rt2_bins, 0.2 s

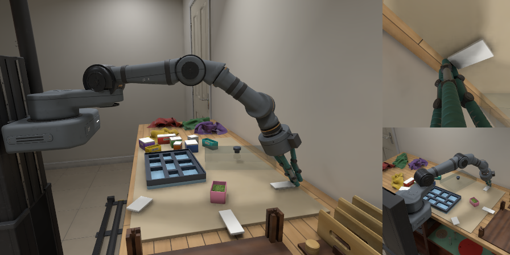R 825 -131 31, 47 -2 -88, -88 2 -47, 12. Base. Camera 355 -786 396, 17 96 -23, 98 -18 -3

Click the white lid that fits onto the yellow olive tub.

0 107 129 128 128 135 128 231 128 128 128
